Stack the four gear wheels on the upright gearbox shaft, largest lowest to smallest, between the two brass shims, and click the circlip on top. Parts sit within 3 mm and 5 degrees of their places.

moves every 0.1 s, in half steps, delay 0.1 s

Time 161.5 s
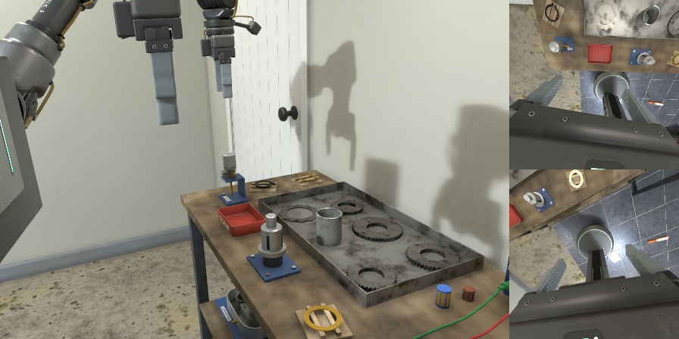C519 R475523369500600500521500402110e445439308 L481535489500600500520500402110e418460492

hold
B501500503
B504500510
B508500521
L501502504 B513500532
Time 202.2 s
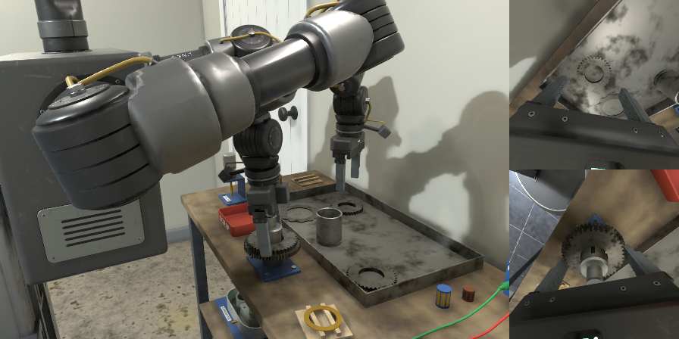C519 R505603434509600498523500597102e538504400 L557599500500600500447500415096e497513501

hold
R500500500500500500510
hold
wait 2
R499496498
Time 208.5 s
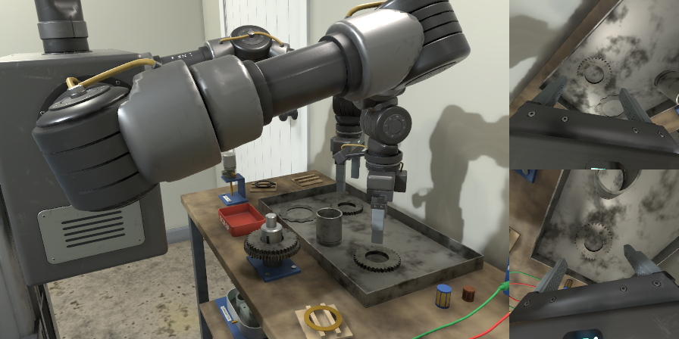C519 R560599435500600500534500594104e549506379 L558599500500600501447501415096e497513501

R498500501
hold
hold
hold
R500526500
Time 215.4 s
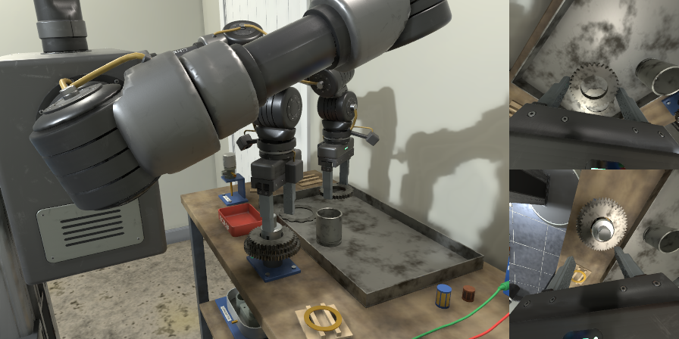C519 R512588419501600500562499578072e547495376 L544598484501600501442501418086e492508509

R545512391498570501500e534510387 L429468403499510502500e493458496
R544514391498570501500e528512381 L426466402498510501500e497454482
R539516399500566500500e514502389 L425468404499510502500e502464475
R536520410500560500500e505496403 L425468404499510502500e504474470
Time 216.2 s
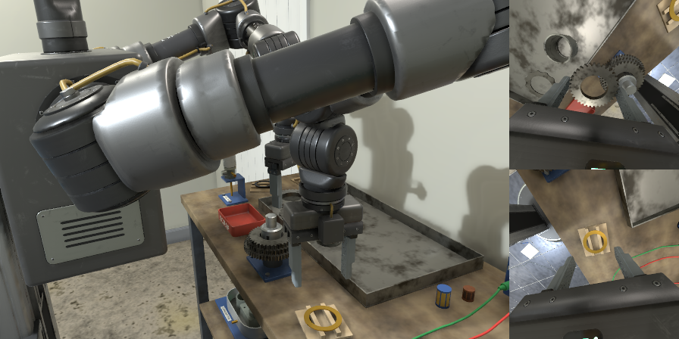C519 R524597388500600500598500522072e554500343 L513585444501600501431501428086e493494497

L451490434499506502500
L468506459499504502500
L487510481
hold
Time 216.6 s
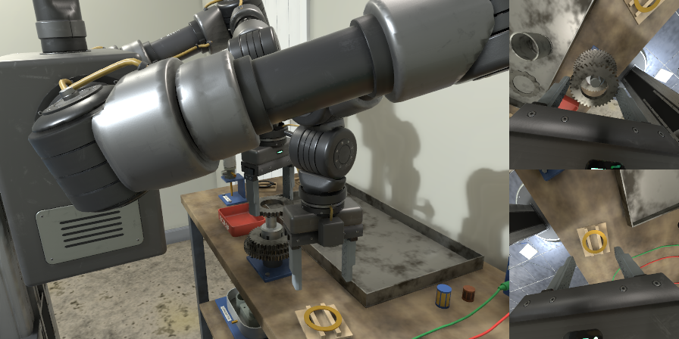C519 R524597388501600500598499521072e554500344 L505585434499600500428500430086e495494490

hold
hold
R498498499
hold
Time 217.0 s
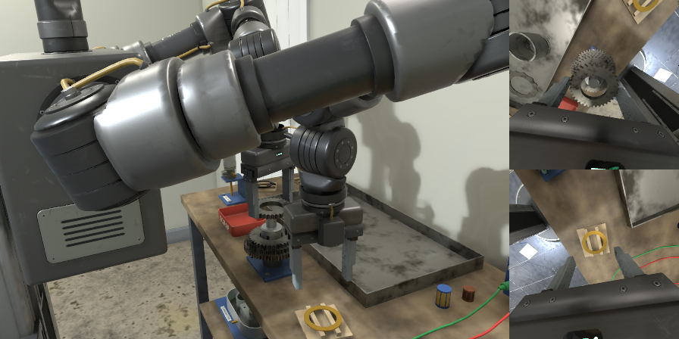C519 R524597388501600500598500522072e554500344 L505585434499600500428499430086e496494490

hold
hold
R500526500501500502500 L499516502501500498500
R500554500 L497534503
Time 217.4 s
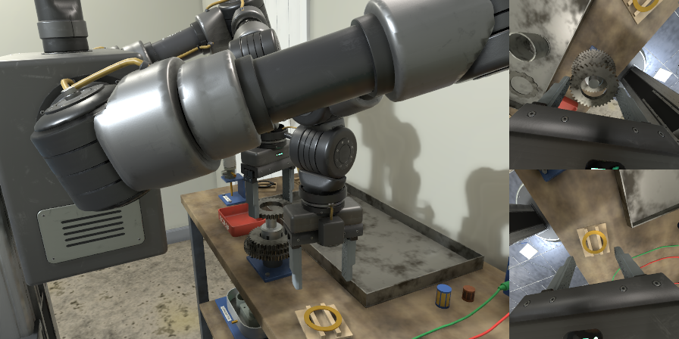C519 R524599388500600500598500522072e555502344 L505586434500600500428500430086e496495490

R502568499 L499540502
R502566499 L501536502
R500552500 L500528500
R498534501 L498522499
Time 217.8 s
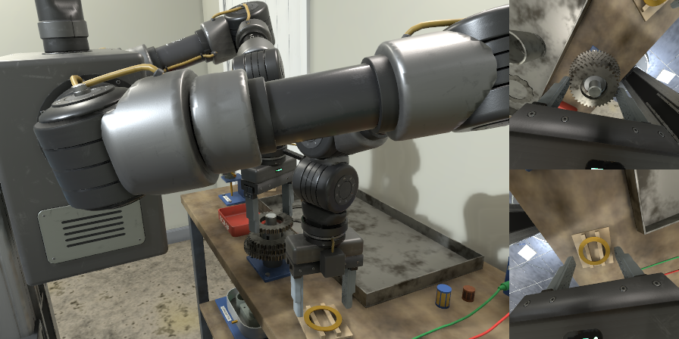C519 R524612388499600500598501522072e557515346 L505595435500600500428500430086e498501490

R498518499 L498522501
L500522500
L500514500
hold
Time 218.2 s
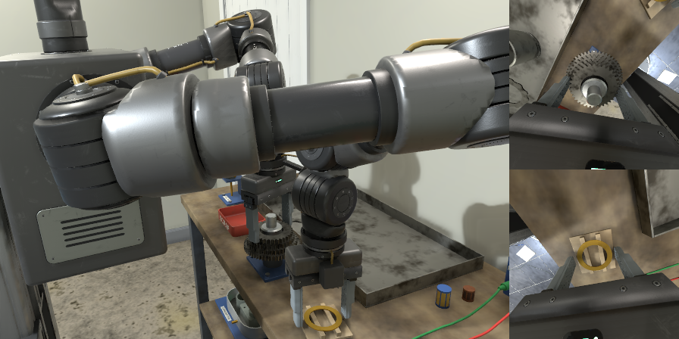C519 R524615388500600500598500522072e557517346 L505599435500600500428500430086e499504489

hold
hold
hold
R500500500500500500482 L500500500499500498510
L500500500499500498509
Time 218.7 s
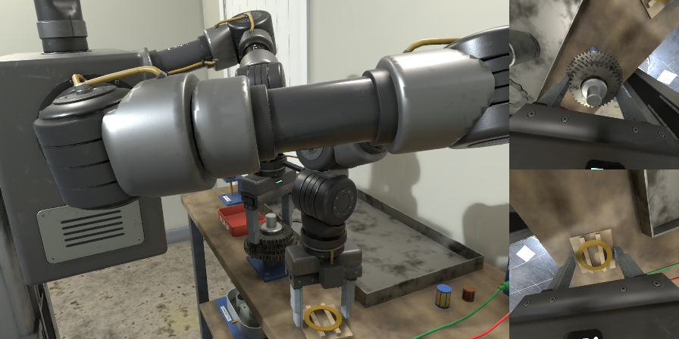C519 R524615388500600500598500522072e557517346 L505599435500600500428500430086e499505490

hold
hold
R500488500 L500486500
R500466500 L500462500
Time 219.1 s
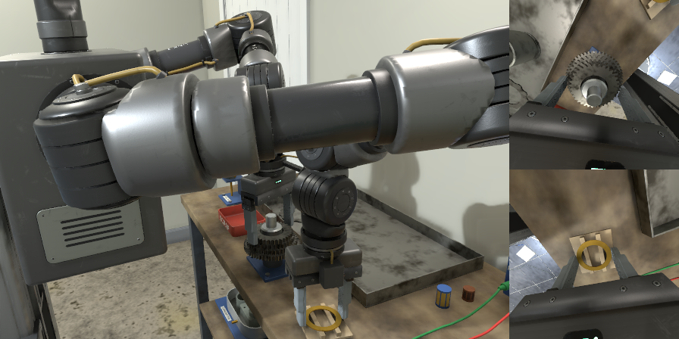C519 R524614388500600500598500522061e557517346 L505599435501600500428500430095e499504490

R498444507500500500504e492444502 L500444515500498500500e481452513
R490430517e487430514 L497444536500494500500e472450534
R480432542 L498458569500488500500
R470448572 L498484600500482500500
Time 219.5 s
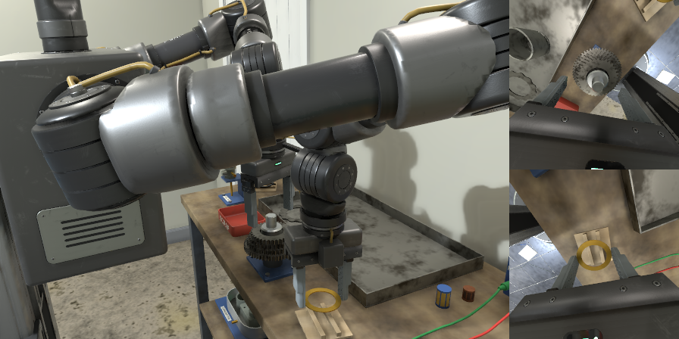C519 R523602391500600500598500521061e555504349 L505588439501600500431501428095e494495497

R463458593 L499500622500478500500
R460460600 L498508627501478502500
R460460598e464462597 L496506625501478502500
R457460596e458462592 L496504623500478500500e428494587
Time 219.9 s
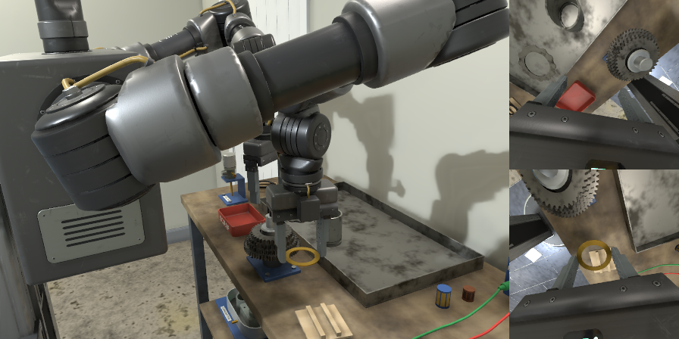C519 R516593410500600499598500522061e549496370 L505588465500600500443500418095e482497520

R457462596 L496504623500478500473e423482576
R459462594 L496504623502478499500e425492570
R469476577 L496504625502478499500e427506567
R480498549 L496506625500476500500e427512561
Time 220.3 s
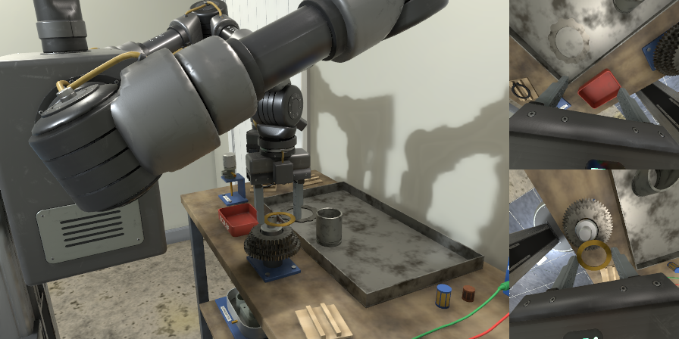C519 R507585430500600500598500522061e540490387 L505589491500600500457500410076e466496535

R490510523 L496506623500476500500
R498506507 L494504619502478499500
R500502500 L493504622502478499500
L492504624502478499500
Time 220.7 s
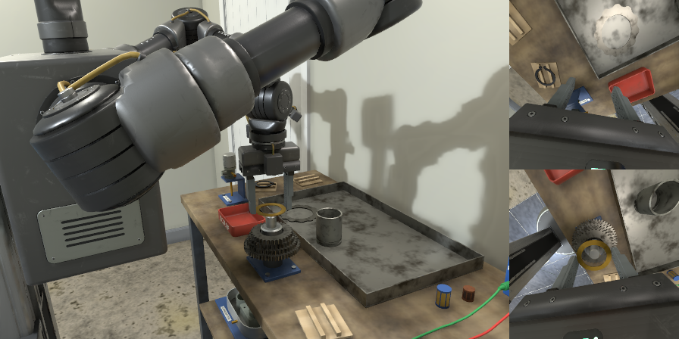C519 R505586435500600500598500522061e539491390 L504590517500600500472500404068e452499546

L491508622502478499500e457510524
L491512614502478499500e469510516
L496518586502484499500
L499530550502490499500
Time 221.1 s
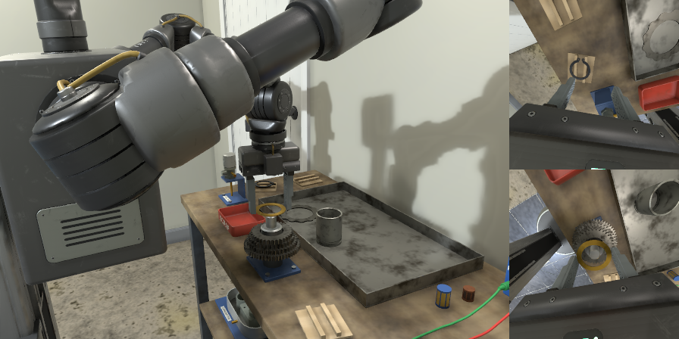C519 R505586435500600500598500522061e539491390 L502592542500600500488500401068e444502550

L501530520
L501516504
hold
hold
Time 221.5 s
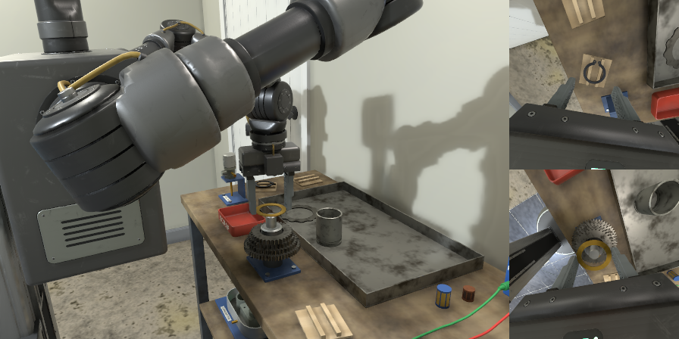C519 R505586435500600500598500522061e539491390 L502597547501600500491500400068e445505551

hold
hold
R501520498 L499526498
R501538496 L499554498499500502500
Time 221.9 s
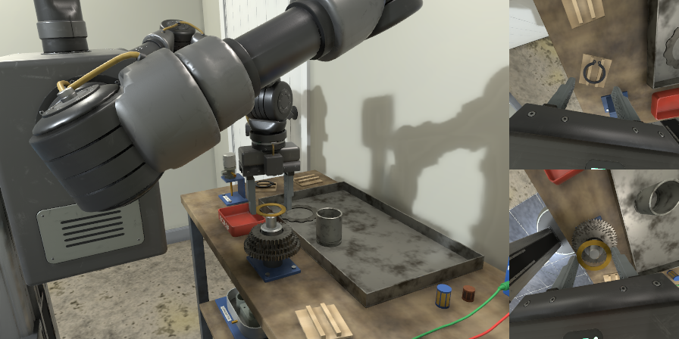C519 R505586435500600500598500522061e540492390 L502597547501600500491501400068e445506551

R501542498 L500570500
R502536499 L502566499
R500530500 L499554498e505542505
R498522499 L499534498
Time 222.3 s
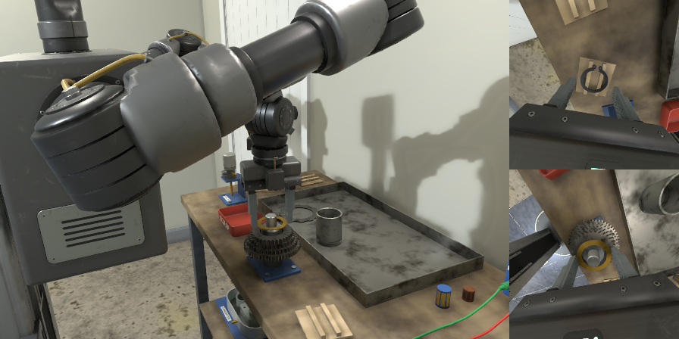C519 R506595434499600500598501522061e541499392 L502611546499600500491500400068e448515552

R499512498501500498500 L498516501
L500504500
hold
hold
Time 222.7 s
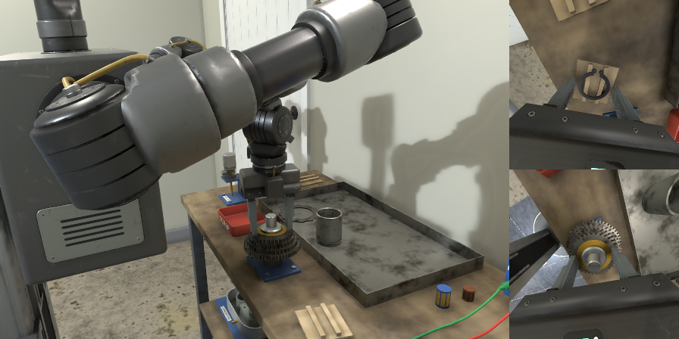C519 R505597434500600500598500522061e541500393 L502615546500600500491500400068e448517552

R500500500500500500510 L500500500500500500481
R500500500500500500509
hold
hold
hold
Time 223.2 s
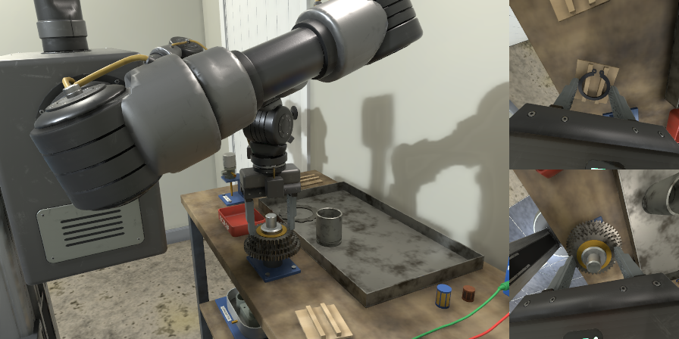C519 R505597434500600500598500522070e541500393 L502615546500600500491500400056e448517552

hold
R500488500 L502486499
R500464500 L501462498500500500504
R509446487 L501446479500504500500
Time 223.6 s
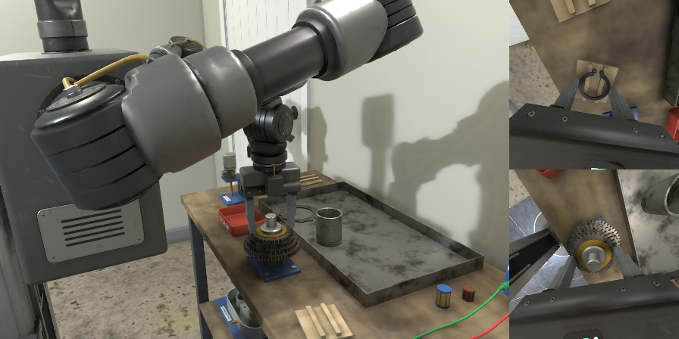C519 R505594435500600500598500522070e541497392 L502611546500600500491500400056e447515552

R525440462 L501444448500510500500
R544448439e520456418 L503454418500514500500
R559462420e527464398 L505466395500518500500
R567472410 L506476383501520502500
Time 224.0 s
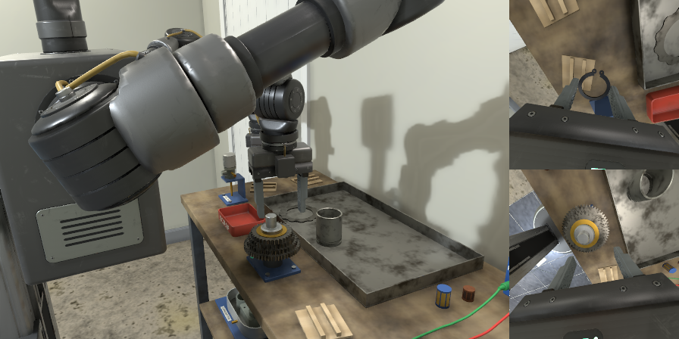C519 R514583423500600501598500522070e544489376 L502602531500600500481500402056e449509550

R569474409 L506478381501522502500e550472470
R558478421 L506478381498522501500
R539482444 L504476381498522501500
R522490467 L502478382498522501500
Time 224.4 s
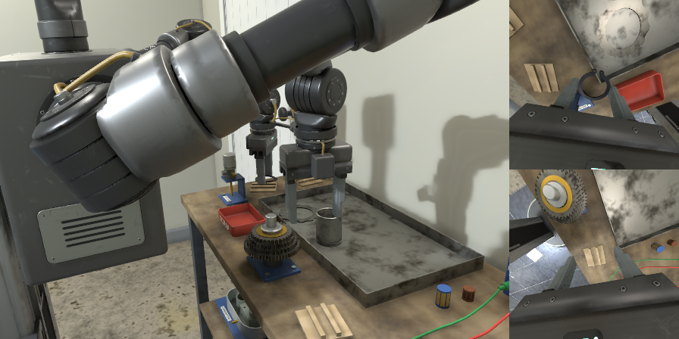C519 R525578406500600501598500522070e548486354 L503597505500600501465501406056e461504542

L504478383498522501500
L504478383498522501500e569476434
L504478383498520501500e567472426
L504478383500520500500
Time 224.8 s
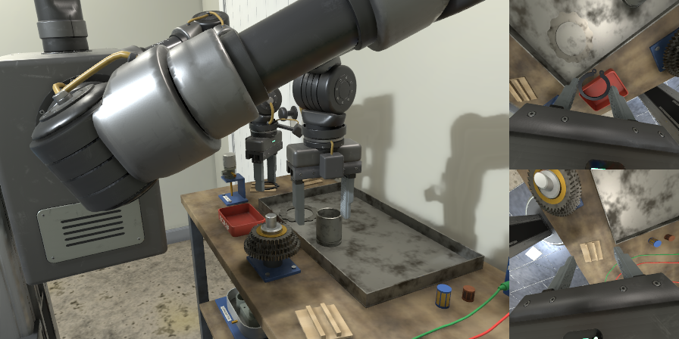C519 R527578405500600500598500522070e548486352 L504592481500600500451500413056e475499529

L505476379500522500500
L506476381498522501500
L506478381498522501500
L505478385498520501500e546478401
